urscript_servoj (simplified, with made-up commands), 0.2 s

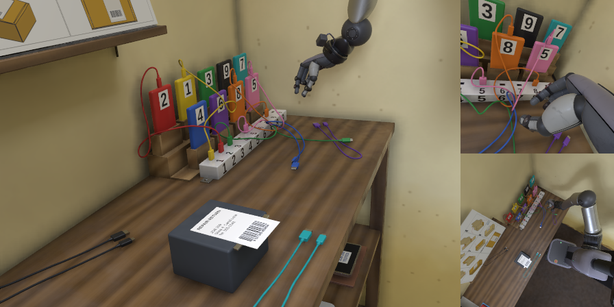R joints 142 32 -31 121 -26 34 44, 436 -391 137, 37 27 -89, 63 -78 2, 11, tips 13 23 104, 13 55 105, 5 37 63, -9 34 55. Torso joints 827. Base. Camera 332 706 419, 25 -89 -38, -97 -24 -8
servoj([2.4837, 0.5514, -0.5397, 2.1089, -0.4481, 0.5984, 0.7604])
rq_move(222)
set_thumb([0.013, 0.023, 0.104])
set_index([0.013, 0.055, 0.105])
set_middle([0.005, 0.037, 0.063])
set_ring([-0.009, 0.034, 0.055])
set_torso([0.827])
set_base([0.000, 0.000, 0.0000])

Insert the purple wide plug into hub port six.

servoj([2.4739, 0.5115, -0.5790, 2.1091, -0.5570, 0.5404, 0.6930])
set_thumb([0.013, 0.023, 0.105])
set_index([0.013, 0.056, 0.105])
set_ring([-0.009, 0.034, 0.056])
set_base([0.000, 0.000, -0.0003])
